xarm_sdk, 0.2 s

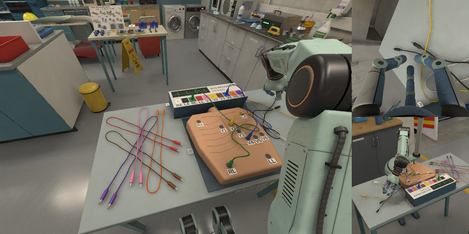R 496 -427 91, 6 -60 -80, -8 79 -60, 20, tips 0 -18 147, 16 9 147, -16 9 147. Base. Head -13 46. Camera 80 192 484, 68 -16 -72, -22 -97 0
arm.set_servo_cartesian([496.1, -426.8, 90.6, -142.9, -0.1, -174.4])
arm.set_gripper_position(120)
arm.move_thumb(0.0, -17.9, 146.6)
arm.move_index(15.8, 9.1, 147.0)
arm.move_middle(-15.6, 9.1, 146.7)
base.move(0.0, 0.0, 0.0)
head.move(-12.9, 45.8)

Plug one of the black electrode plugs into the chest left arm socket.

arm.set_servo_cartesian([502.2, -442.3, 82.7, -140.7, 0.0, -165.3])
arm.set_gripper_position(125)
arm.move_thumb(0.0, -17.8, 146.7)
arm.move_index(15.9, 9.4, 147.1)
arm.move_middle(-16.2, 9.3, 146.8)
head.move(-12.8, 45.8)
